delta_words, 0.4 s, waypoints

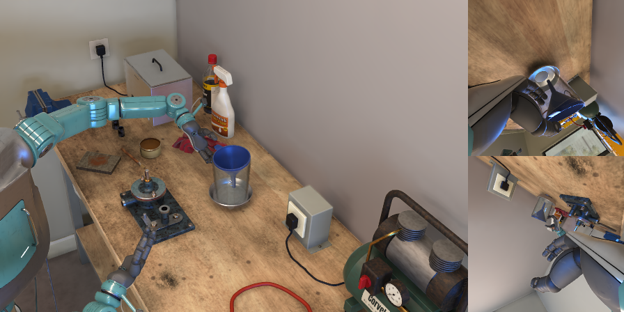R -193 1047 1044, 41 -85 35, 12 42 90, 50, tips 15 14 124, 21 79 125, 4 79 125. L -34 1104 1517, 60 -24 -76, -11 -97 22, 54, tips 15 -14 124, 18 -87 125, 4 -79 125. Camera 1269, 1 60 80, 100 -2 0

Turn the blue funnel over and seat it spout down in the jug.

R right 0t500500500i500500500m500500500 L left 13 up 3 away 18 tipaway 0 close 3t500500500i503507501m500500500
